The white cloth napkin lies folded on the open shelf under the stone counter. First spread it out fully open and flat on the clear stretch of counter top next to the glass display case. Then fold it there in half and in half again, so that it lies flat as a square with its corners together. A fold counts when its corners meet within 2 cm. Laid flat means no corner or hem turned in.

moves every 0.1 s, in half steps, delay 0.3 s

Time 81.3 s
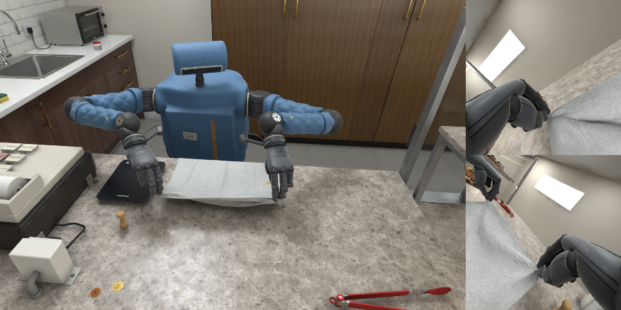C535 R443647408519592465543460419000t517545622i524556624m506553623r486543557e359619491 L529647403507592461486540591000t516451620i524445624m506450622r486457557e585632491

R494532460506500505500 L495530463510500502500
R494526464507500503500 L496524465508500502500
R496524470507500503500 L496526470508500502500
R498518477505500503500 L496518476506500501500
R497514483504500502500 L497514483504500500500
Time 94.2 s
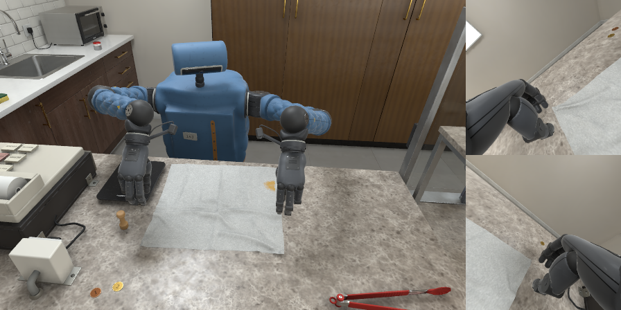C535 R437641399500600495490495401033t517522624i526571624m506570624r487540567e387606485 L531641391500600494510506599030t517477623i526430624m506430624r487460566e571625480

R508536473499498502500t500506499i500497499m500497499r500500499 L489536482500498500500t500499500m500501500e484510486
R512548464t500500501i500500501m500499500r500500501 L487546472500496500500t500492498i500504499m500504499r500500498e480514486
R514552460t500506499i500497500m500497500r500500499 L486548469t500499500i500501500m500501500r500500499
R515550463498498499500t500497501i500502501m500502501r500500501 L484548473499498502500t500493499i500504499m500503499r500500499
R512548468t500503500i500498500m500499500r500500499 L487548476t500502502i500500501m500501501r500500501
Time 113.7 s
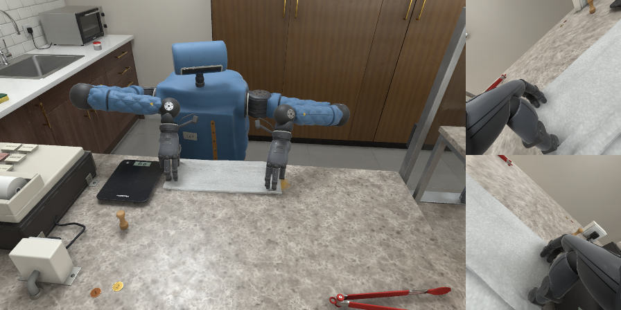C535 R446665459499600499499499400062t517506623i527585625m506584624r487541566e368607491 L531665448500600498520502598067t517498622i527415624m506414624r487460566e601636514

Rt499497501 Lt501479501i499513500m500511500r500500497
Rt499495502m500498501r500500497 Lt501472499i499513500m500513499
Rt500498501i500497500m500497500 Lt502474498i499512499m500511499r500500497
Ri500497500r500501497 Lt502480497i499510499m500510499r500500497
Lt501488498i499509499m500510499r500500497
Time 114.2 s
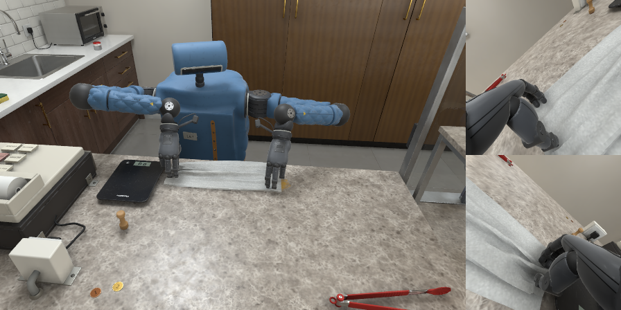C535 R446665460500600499499499400022t518531622i526569624m506568623r487541561e368607491 L532665449500600499520501598061t516495624i527419625m506416624r487460565e601636515

Rt500498501m500499501r500501500 Lt500497500m500507500r500500497
Rm500500501r500500502 Lt499502501i500505500r500500497
Rt500497501i500500501r500499503 Lt499504501m500502501
Ri500499501r500499503 Lr500499498
Rr500499503 Lt499505501i500501501r500498500
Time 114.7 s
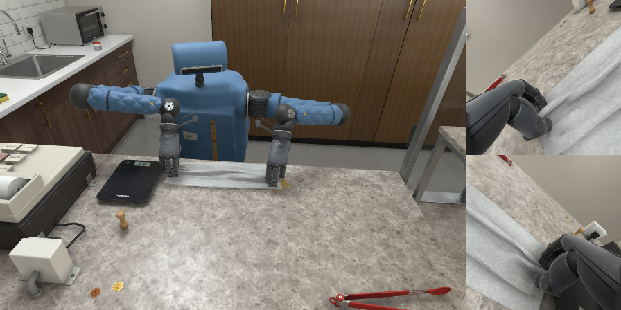C535 R446665460500600499499499400020t517529622i525566624m506565623r487542558e368607491 L532665448499600498520502598018t518468622i525434623m506433623r487460560e601636515

Rm500499500r500500503 Lr500499502
Rt499499500 Lr500500503
Rr500500502 Lt500503501r500501503
Lr500501503
Rt500497501i500501500m500502501 Lt500505501i500498500m500498501
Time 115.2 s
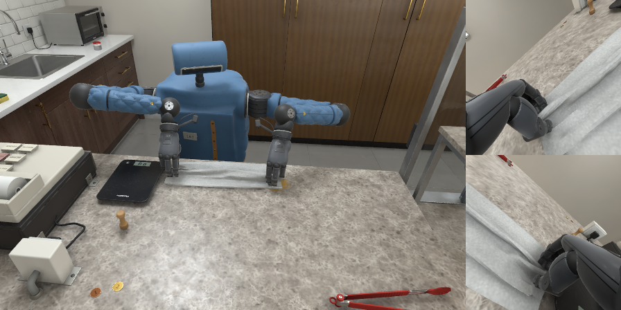C535 R446665460500600499499499400021t517528623i525566625m506565624r487541563e368607491 L532665448499600498520502598019t517471622i525437624m506435624r487458559e601636515

R497506501t500487502i501511501m500512502r500500501 L499506502t499514502i501487502m500488502r500500503
R496506498t500476501i502524501m500524501r500500502 L498506499t499525501i502475501m500476501r500500504
R497506497t500473500i503526500m500524500 L497506497t500527501i503472500m500475500
R497508497t500477498i502521498m500523498 L497508497t500524499i502476498m500479498
R498506495t500485498i501514498m500518499 L499508497t501519498i501488498m500486498
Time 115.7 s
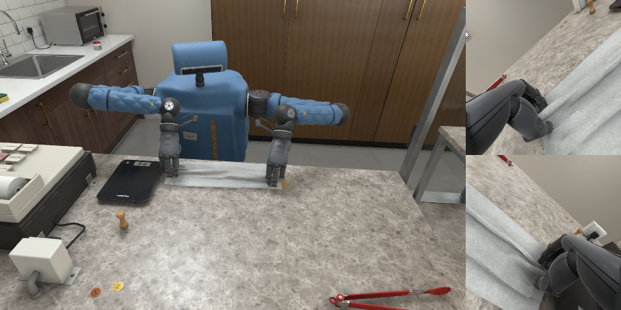C535 R446665460500600499499499400025t517526624i525568625m506567625r487541565e368607491 L532665448499600498520502598024t517473623i525434625m506431625r487459563e601636515

Rt500489498i501506499m500516499 L498506499t501513498i500497500m500491499
R499504497t500491498i500499500 L498504499t501509499i500502501
R498504495t500501501i500496501 L497504497m500496500
R498502495t500508502m500498501 L497504497t500504499
R497502497t500514502i500495501m500492502r500500498 L497504497t500494501i500501500m500502501
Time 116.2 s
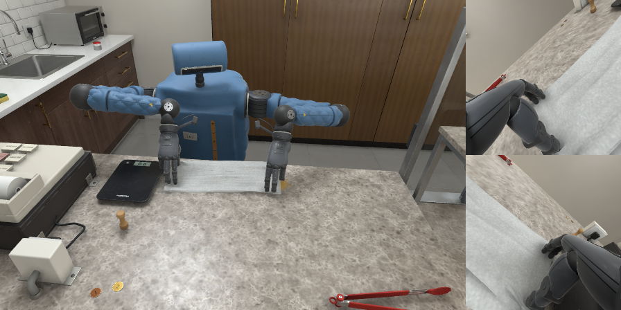C535 R446665458499600499499499400089t517494622i528599624m506600623r487541566e368608490 L531665447500600499520501598083t517504623i528404624m506403624r487459566e600637513

R497502497t500520501i499492501m500488501r500500497 L497504497t500483502i500505500m500507501r500500498
R498504495t501525500i499489501m500486500 L497504497t500475502i499509501m500511501r500500497
R498506495t501517500m500490500r500500497 L498504495m500510500
R498506495t501509499i500494499m500493500r500500497 L496506494t501486500i500504500r500500497
R498506495t501504499i500494499m500495500 L496508494t501495499i500502499r500500497
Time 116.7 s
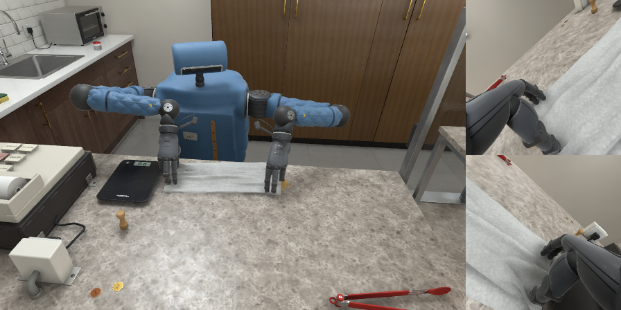C535 R446665456499600499499499400073t516504624i528592625m506595624r487541565e368608490 L531665445500600498520502598082t517504623i528407625m506405624r487459566e600637513

R498506495t500501499m500496500r500500497 L497508497t501498499m500501500
R497506497500500500500i500496500m500496500 L497508497i500502499m500502500r500500497
R497506497i500497500r500501498 L498506495i500502500m500503500r500499498
R497506497r500501501 L498506495r500499499
R497506497r500500502 L498506495i500501500r500500501
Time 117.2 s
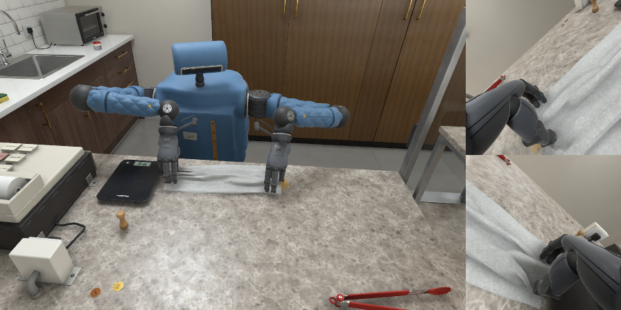C535 R446665454500600499499499400046t517518623i527581625m506582624r487541560e369608490 L531665444500600499520501598059t516490624i527415625m506415624r487459561e599637511

R497506497i500499500m500499501r500500503 L497506497t501497500r500500503
R496506494t500500501r500499503 L498506495t501498500r500501503
R497506492 L498506490r500501503
R496506489r500500502 L497506483
R496506485t500502500r500500502 L496506476r500500502
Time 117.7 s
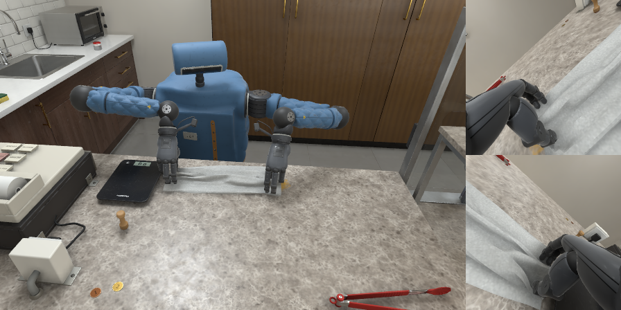C535 R446665453500600499499499400044t517518623i526578625m506579624r487541561e368609490 L530665442500600499520501598056t516490623i527418625m506418624r487459561e598637509

R495506478 L494506471
R494506475 L495506467
R495506478m500501500r500500501 L495506469r500500501
R497506483 L497506474
R496506489 L497504483
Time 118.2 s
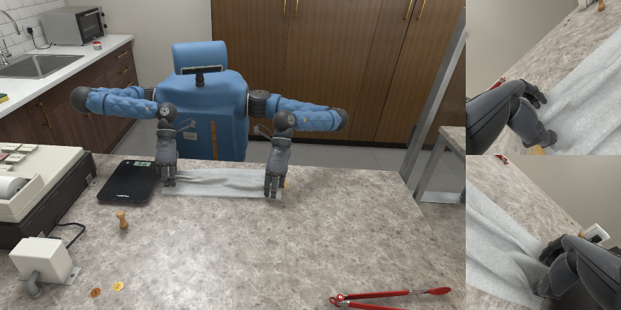C535 R446665448500600500499500400045t517516624i526577625m506577624r487541564e369610489 L529665436500600499520501598057t516491623i527418625m506418624r487460564e596637506

R497502497e497498501 L499502493
R498496499 L498496499
R499486502 L499486502
R498472504i500499500 L499472502
R498458504t500497500i500501500m500501500r500500501 L498458504t500502500i500498500m500498500r500500502
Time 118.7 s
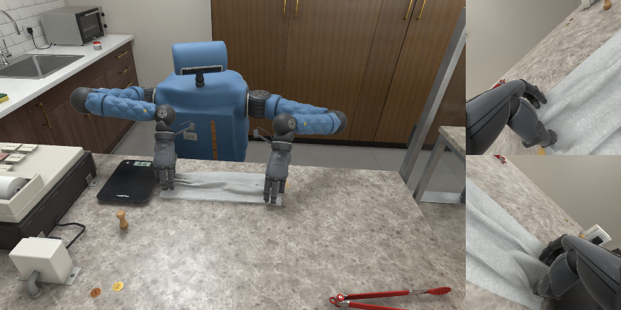C535 R445665445500600500499500400044t517517624i526577625m506577624r487541565e369610489 L529665430500600499520501598056t517491623i527418625m506418624r487460565e594638502

R499454502t500491500i501507500m500506500 L498454504t500507500i501493500m500493500e492482490
R497458501t500486500i501512500m500512500r500500501 L499456502t500512500i501488500m500488500r500500501e490478489
R498468504t500484500i501515500m500515500 L499466502
R497484501
hold
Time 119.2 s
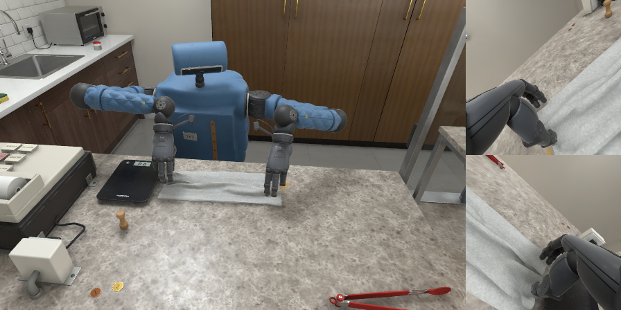C535 R445656444500600500499500400053t517513624i527582625m506582624r487541566e369607490 L529656430500600498520502598063t517493624i527413625m506413624r487460567e593635501

hold
R498498504
hold
R501498503t500502500i500498500m500498500 L498496504500502500500t500497500i500503500m500503500
R512496497498492499500t500504500i500495500m500495500 L500496504500510500500t500494500i499505500m500506500
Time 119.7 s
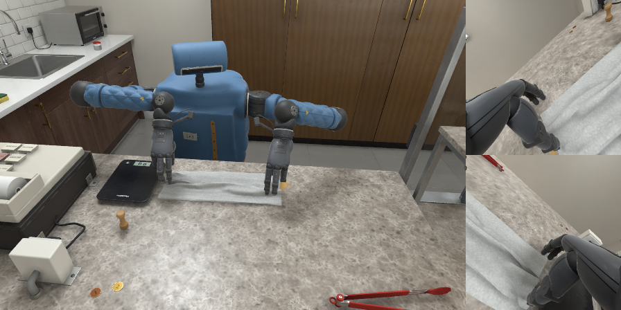C535 R445653444499600500499500400079t517499624i528594625m506594624r487541566e369605491 L529654430500600499520501598079t517501623i528406625m506406624r487460567e593633500

R529496489496484498500t500504500m500495500 L503498508497518501500t500494500i499505500
R542494484495478497500t500504500i500495500m500495500 L507498510494526504500t500494500i499505500m500505500
R551492480495472497500t500504500i500495500m500495500e523512484 L508496512493532506500t500494500i499505500m500505500
R556492480495468497500t500504500i500495500m500495500e529508485 L508496512493536506500t500495500i500505500m500505500
R557492478493470497500t500504500i500495500m500495500 L508496512496536505500t500495500i500505500m500505500
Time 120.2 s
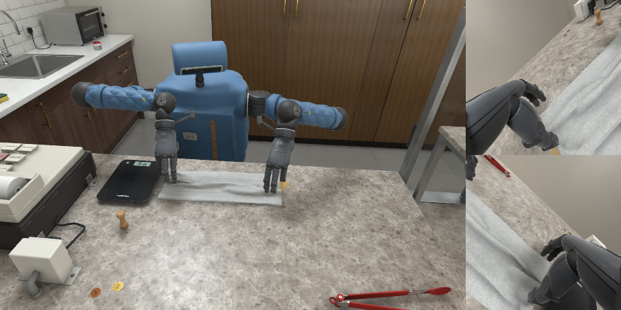C535 R450653443500600498507498400071t517503624i527590625m506590624r487541566e371606490 L530654431499600497529503596068t517495623i527411625m506411624r487460567e594634501

R557494478494470495500t500504500i500495500m500495500 L508498510496536505500t500495500i500505500m500505500
R556492480494470495500t500504500i500495500m500495500 L506496511493536506500t500496500i500505500m500505500
R556494480493470497500t500504500i500495500m500495500 L508496512493536506500t500496500i500505500m500505500
R557492478493468497500t500504500i500495500m500495500 L508496512493534506500t500496500i500505500m500505500
R557492478493468497500t500504500i500495500m500495500 L508496512493536506500t500496500i500505500m500505500
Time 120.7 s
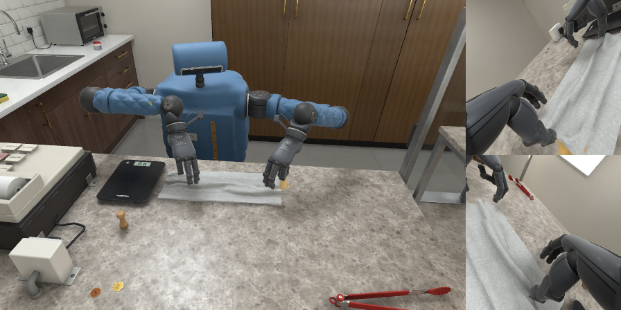C535 R466651436504600494535493407057t517508624i527582625m506582624r487541566e378608486 L532653434492599493559510580052t517488623i527419625m506419624r487460567e598636509

R556492480494470495500t500504500i500495500m500495500e540518485 L506498511494536504500t500496500i500505500m500504500
R556494480494470495500t500504500i500495500m500495500 L507498510494534504500t500496500i500505500m500504500
R558496480494470495500t500505500i500495500m500495500 L504498511491534505500t500496500i500505500m500504500
R561502482494470493500t500505500i500495500m500495500 L497500512488532503500t500496500i500505500m500504500
R564506486498470490500t500505500i500495500m500495500 L490504511484530501500t500496500i500505500m500504500
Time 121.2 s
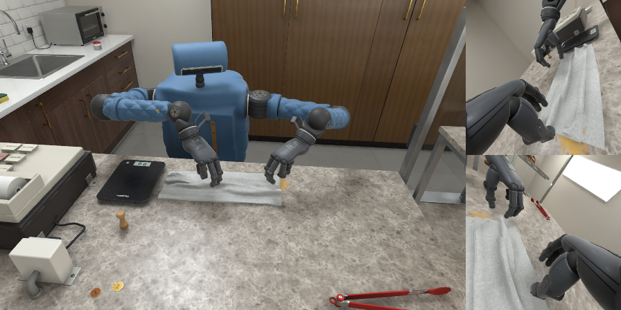C535 R480650430509599490558487420045t517514624i526575625m506575624r487541566e388613482 L534653436485598491580517558040t517483623i526426625m506426624r487460567e600638513

R566510486501472489500t500505500i500495500m500495500e561534491 L484506510479528502500t500496500i500505500m500504500
R569512488501472489500t500505500i500495500m500495500e570526497 L482506511479526503500t500496500i500505500m500504500
R569512490501472489500t500505500i500495500m500495500e574528501 L482506511479526503500t500496500i500505500m500504500
R562514489500474491500t500505500i499495500m500495500e579526506 L482508509479524502500t500496500i500505500m500504500
R550514492499482493500t500506500i499495500m500495500 L484510506487516500500t500496500i500505500m500504500
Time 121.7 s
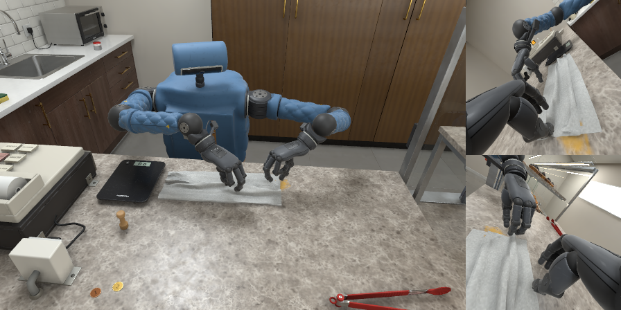C535 R500652424519598492578480441028t517521624i525566625m506566625r487541566e402621479 L532654438478596482593526527026t517476623i525434625m506433624r487460567e600639513

R536512499498490495500t500506500i499494500m500495500 L487508505491510500500t500496500i500505500m500504500
R523514502499494497500t500506500i499494500m500495500 L489510504t500496500i499505500m500504500
R518514504t500506500i499494500m500495500 L490512502t500496500i499505500m500504500
R517516506t500506500i499494500m500495500 L491512500t500495500i499506500m500505500
R514514504t500506500m500495500 L491510500t500495500m500505500
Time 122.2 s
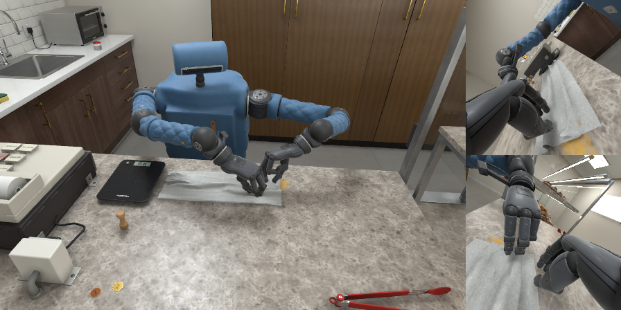C535 R515656422526596497586475455014t517529624i525559625m506559625r487541566e420627480 L528657439473593473595530508015t517471624i525441625m506438624r487460567e600640514

R509508504t500506500 L493508501t500495500m500505500
R505504504t500506500 L495504502t500495500m500505500
Rt500503499i500498499m500498499 Lt500495500
R498498504t500505498i500497499m500497499r500500499 Lt500495500
Rm500498499r500500497 Lt500497499i500502499m500501499
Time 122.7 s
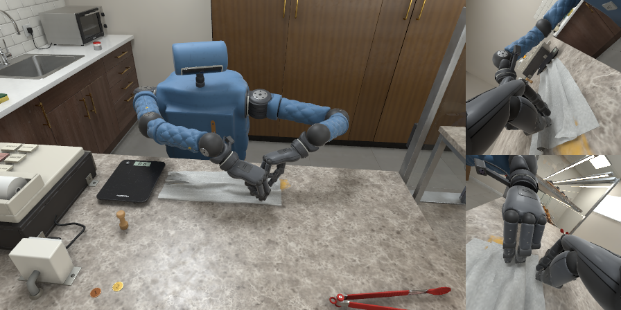C535 R519660422527596497586475456000t517538624i524552625m506552625r487541566e426630481 L527661439473592473595530508001t517464624i524448625m506445624r487460567e600641514

Lt500493497i500505498m500503498r500500498
Rr500500497 Lr500500497
Lt500497499i500502499m500501500r500500497
R496498505r500500498 Lm500501500r500500497
R495498506 Lr500500497
Lm500501500r500499498
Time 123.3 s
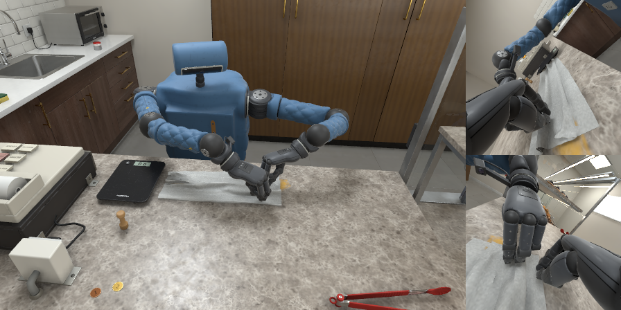C535 R520661422527596497586475456000t517540623i524552625m506550624r487541563e426630481 L526661439473592473595530508000t517459623i524448625m506450623r487460565e600641514

hold
hold
R503506503 L492502503
R507514503 L488506503
R505518503 L490510502
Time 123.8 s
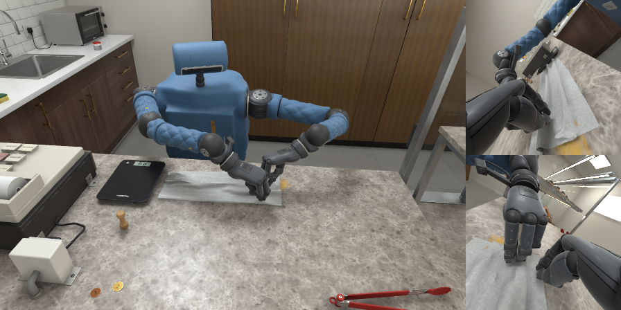C535 R520661423527596497586475456000t517540623i524552625m506550624r487541561e425630481 L526661439473592473595530508000t516460623i524448625m506450624r487459561e600641514

R501514503 L495512502t501495499i499506499m500502499
R498508504t501507498i499493498m500496499r500501500 L497510501t501491497i499508498m500504498r500500499
R497506505t501510497i499491497m500495498r500501498 L501504503t501490497r500499498
R497508505r500500497 L502502510t501492498m500503499r500500497
Rr500501497 L503500517t502491497r500499497
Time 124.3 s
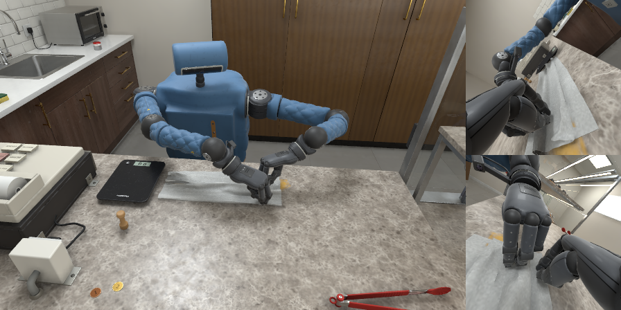C535 R521664422527596497586474456000t517540623i524552625m506550624r487541561e427632481 L525664439473592473595530508000t516460623i524448625m506450624r487459561e600642513

Rr500501498 L507500523t502490497i499507497m500504498
R498506504r500501498 L511500529r500499498
R498506504500500500500 L511500534
L511500538
L511500538
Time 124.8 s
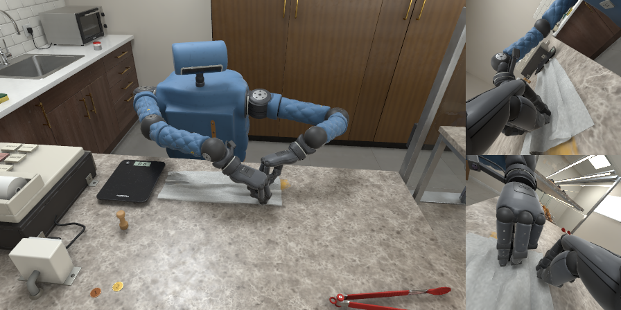C535 R521664422527596497586474456000t516542623i524551625m506549624r487542558e427633481 L526664442473592472595530508000t516459623i524450625m506451624r487458558e601642517

L514500537
L514500537
L511500538
L511500538
L511500538
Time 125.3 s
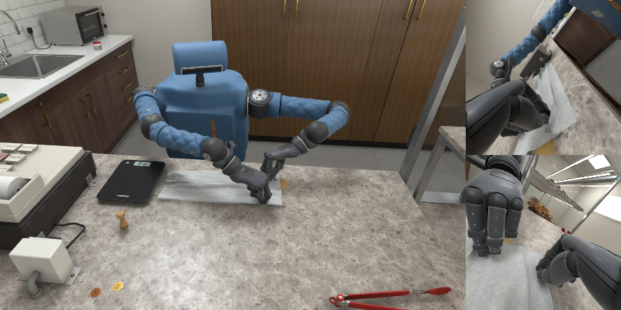C535 R521664422527596496586474456000t516542623i524550625m506549624r486542557e427633481 L529664450473592472595530508000t516458623i524449625m506451624r486457556e604638526

L511500538
L511500538
L513500539e503496537
L514500537e501496536
L510500535
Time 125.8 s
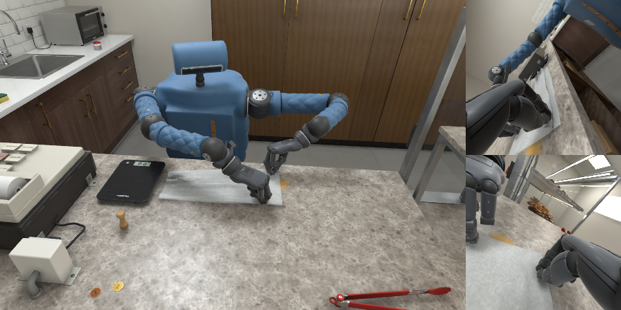C535 R521664422527596497586474456000t516542623i524550625m506548624r486542557e427633481 L533664460473592472595530508000t516458623i524449625m506451624r486457556e606634538

L509498533
L506490525
L503478517
L499460506
L498450499
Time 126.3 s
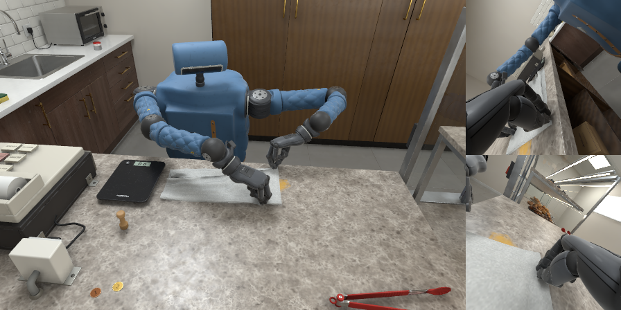C535 R521664422527596497586474456000t516542623i524551625m506548624r486542557e427633481 L536664469473592472595530508000t516458623i524449625m506451624r486457556e606632548

L499464497
Lt502494498i500505498m500502499
Li500503499r500500501
Lr500501502
Lt501498499i500501499m500499500
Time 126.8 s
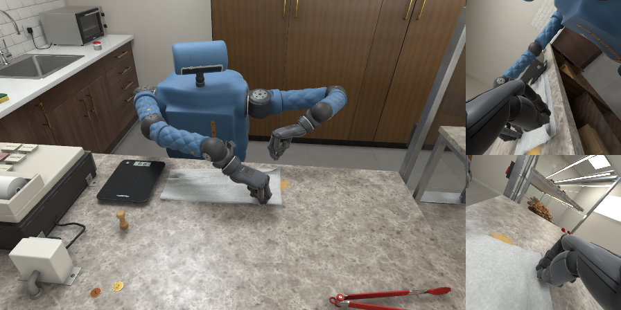C535 R521664422527596496586474456000t516542623i524551625m506548624r486542557e427633481 L536656470473592473595530508000t516458623i524449625m506451624r486457556e606631549

Li500502499m500499500r500501503
L497498501m500501500r500501503
hold
hold
Lm500501499
hold
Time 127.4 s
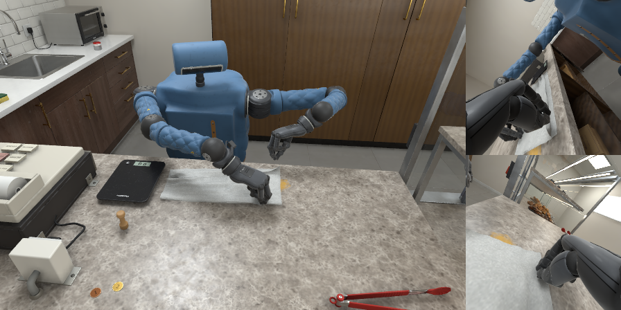C535 R521664422527596496586474456000t516542623i524551625m506548624r486542557e427633481 L536656470473592473595530508000t516459623i524448625m506449624r487459560e606631549

hold
R496492505 L489494495
R491478505 L479488488
R485466504 L467486485
R480460506r500501500 L457488483
R466472506e467482491 L446494479500502500500
R455488508 L438498476503504499500
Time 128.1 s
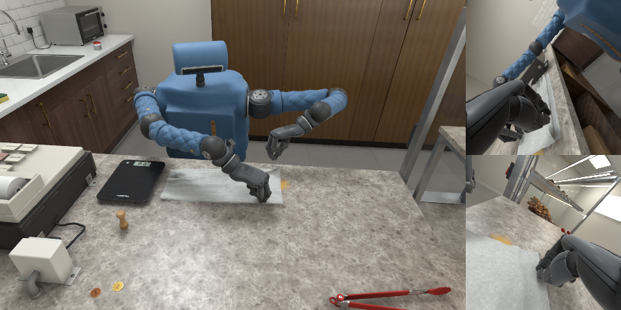C535 R520662422527596497586474456000t516541623i524550625m506548624r486542557e427632481 L534655468473592473595530508000t516459623i524448625m506450624r487459561e606632545

R445498505t501504499i500498499m500501500r500499501 L431502473
R443500509r500498503 L428502474503502499500
R442502511t501502499i500500499m500501500r500498504 L428504475503504499500i500502499
R443502509t501502499m500501500r500499505 L426504475503504499500
R443504509t500502499i500501500r500499504 L426504475e463514419
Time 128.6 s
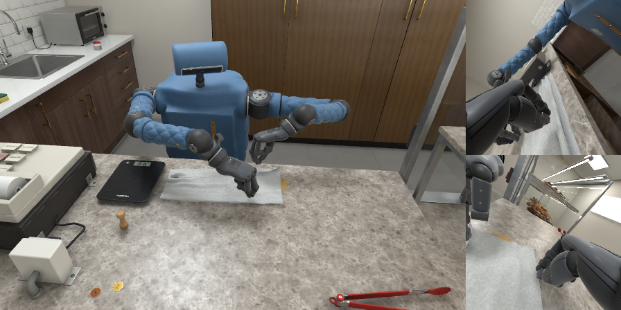C535 R510658423527596496586474456000t516540624i524550625m506549624r486543557e414628478 L518655461473593475596529506000t516459623i524448625m506450624r487459561e604637527

R443502509t500503499 L428504474503502499500
R443500509t501504499i500501500m500499500r500500501 L428502474503504499500
R444502507t501504499m500499500e452504504 L428504474503504499500
R446504506r500500499 L432504475501504498500
R451504506t501503499 L439506480
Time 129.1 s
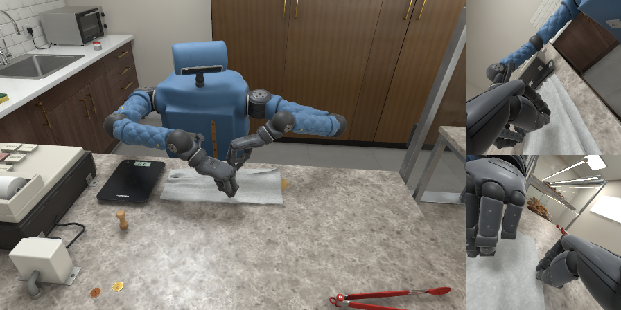C535 R494659425527596496586474456000t516539624i524549625m506550624r487540563e397629477 L498656453474594479596528504000t516459623i524448625m506450624r487459561e595642504

R466510506 L456510486500502500500
R482514505r500500501 L477514494
R494516504r500500501 L492516498
R497516503 L497516501
R498514504t501506498i500497499m500497499 L498512504
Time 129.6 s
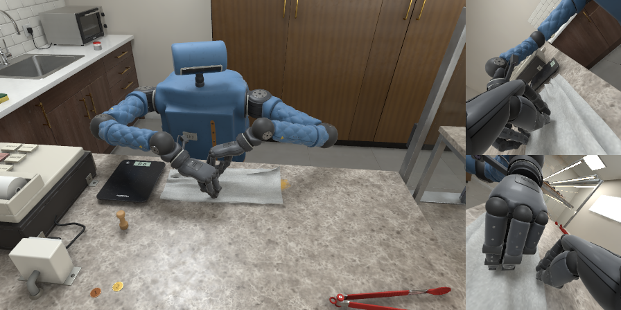C535 R483661426527596497586474456000t516539624i524549624m506549624r487540562e385631479 L484659447474595481596527502000t516459623i524448625m506450624r487459561e583644488

R498510504t501510497i500494498m500495498r500501498 L498508504
Rt502511497r500500497 L499508502
Rr500500497 L499510502
Rt502511497i499493497r500500497 L501508507t501496499i500506499m500503500
R499508502 L502502514t501492497i499508498m500504498r500500499
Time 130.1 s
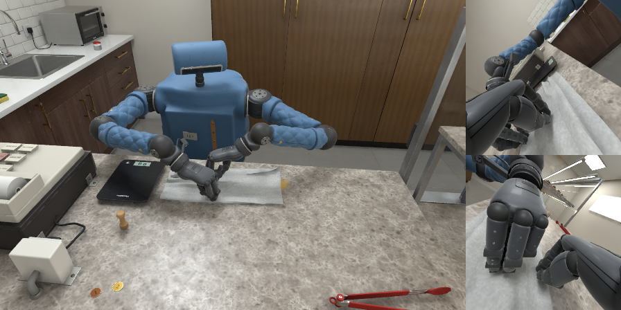C535 R482664426527596496586474456000t516540623i524549624m506548624r487541563e383633479 L482663447474595481596527502000t516459623i524448625m506450624r487459561e582646488

Rr500501498 L503502521t502492497m500505498r500499498
Rr500501498 L503502528t502491497i499508497r500499497
L503502532
Rr500501499 L504502535r500499498
Rr500501499 L503500537e514492513
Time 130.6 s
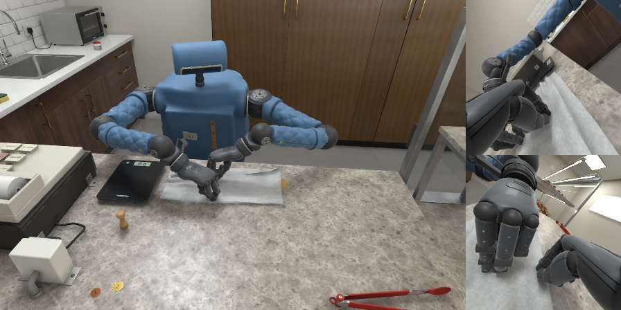C535 R482664426527596496586474456000t516542623i524551625m506549624r487541558e384633479 L483665450474595481596527502000t515458623i524450625m506451624r487458559e584647490

L503500537
L504502535r500500499
L504502535
L503502537
L503500537
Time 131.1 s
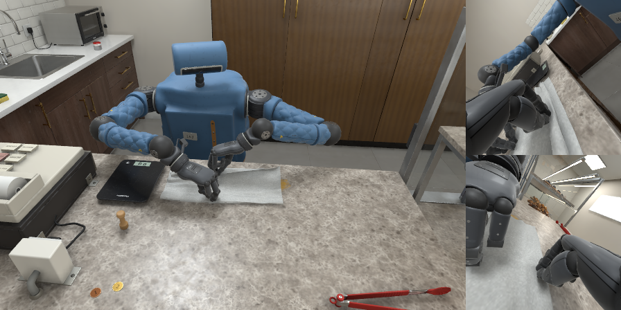C535 R482664426527596496586474456000t516542623i524551625m506549624r486543556e383633479 L484664458474595481596527502000t515458623i524450625m506451624r486457557e588645493

L505500537
L503502537
L504502535
L503500537
L503500537
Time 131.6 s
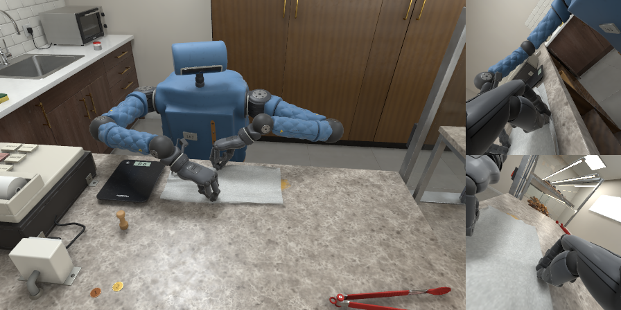C535 R482664426527596496586474456000t516542623i524551625m506549624r486543556e383633479 L485664467474595481596527502000t515458623i524450625m506451624r486457556e591645498

L504500535
L503492528
L501480518
L499460506
L498450499
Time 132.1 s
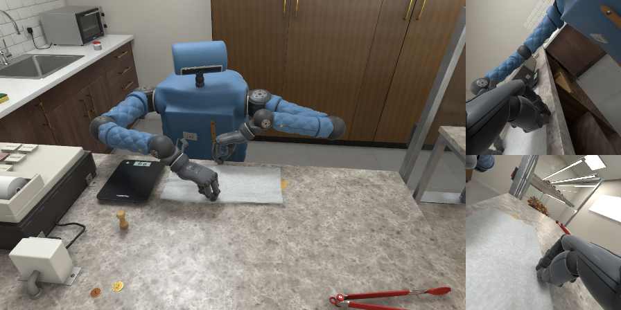C535 R482664426527596496586474456000t516542623i524551625m506549624r486543556e383633479 L486664476474595481596527502000t515458623i524450625m506451624r486457556e594644502

L498464499
Lt502493498i500503498m500502498
Lt502495499i500502499m500501499
Lt501498499i500500499m500499499r500501502
Lr500501503
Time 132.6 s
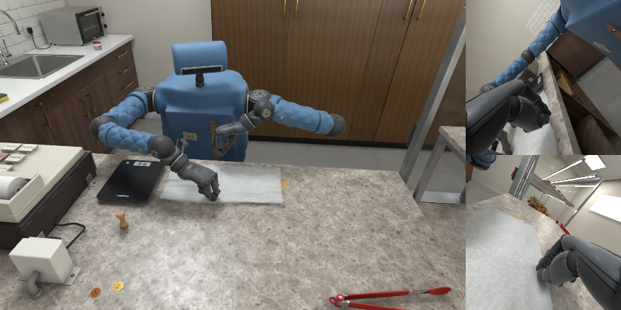C535 R482664426527596496586474456000t516542623i524551625m506549624r486543556e383633479 L486656477474595481596527502000t516458623i524450625m506451624r486457556e593641500

Lm500501500r500501503
R498500504 L503496499r500500503
R496488505 L506492496r500500502
R492474507 L510488493502498501500
R489460510497502501500e491474505 L513486491m500501499
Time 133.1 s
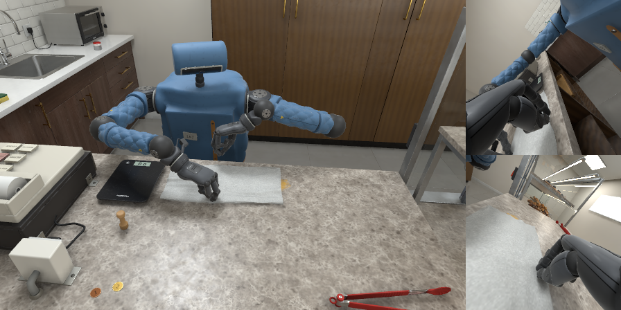C535 R482664426527596496586474456000t516542623i524551625m506549624r486543556e383633479 L486656477474595481596527502000t516458623i524448625m506449624r487458559e593641500

R476458520494504504500e475464511 L522484477506496501500e505494509
R459464532488508508500 L527484460515490500500
R444474540484510510500t501505498i500496498m500500499 L530486445520486500500
R434480547481512513500i500498499r500499502 L531488437524484500500
R433484549480512515500t502507498i500497499m500499499r500499503 L525490432523484502500
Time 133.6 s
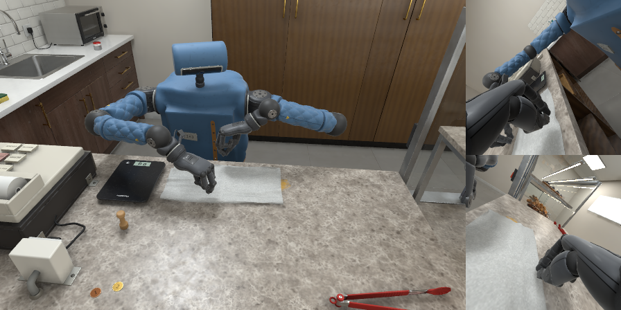C535 R479658428525597494586475455000t516541623i524550625m506549624r486543556e380627480 L490654473473595483596528504000t516459623i524448624m506450624r487458561e594640502

R441488547483512512500t502510497i500495498m500496498r500500501 L511492434519486502500
R448498542490508508500t501503500i500497499m500499500r500501499e454482532 L486496439513490500500
R457504535r500500501e461494526 L459500441507496499500
R464506530499500502500t501502499i500498499r500499502 L440500444
R467508529t501501499i500498499m500500499r500498504 L435502446
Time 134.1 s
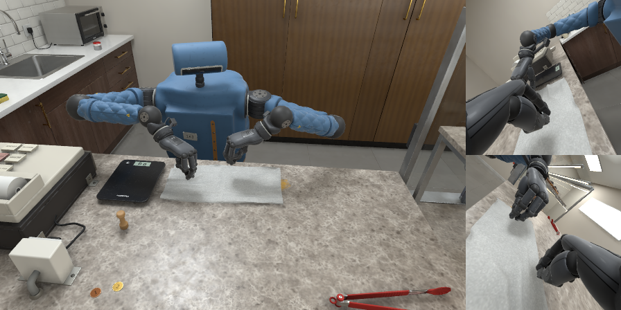C535 R461653440512596474583476450000t516542623i524552625m506550624r487542558e363617490 L497651455473596501594526524000t516458623i524448624m506450624r487458561e592641499

R467510529r500499504 L434502447
R469508530500500500500t500503499m500499499 L431502448e438496449
R473506525r500500501 L431504453
R479506521r500500499 L434506463
R487504514 L436510472
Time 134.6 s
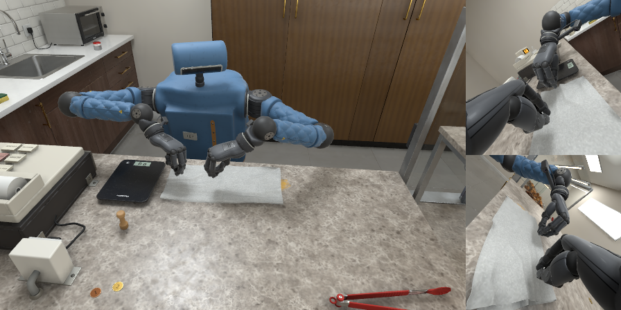C535 R451656447511596473583476450000t517541623i524552625m506551624r487541562e353617496 L481652439473596503593525525000t516458623i524448624m506450624r487458561e577641483

R492502507 L434510481499498502500i500501500
L435512488
R500500504t501503499i500497499 L438514491
R500498504 L451512493
L467506496i500502499e470496488
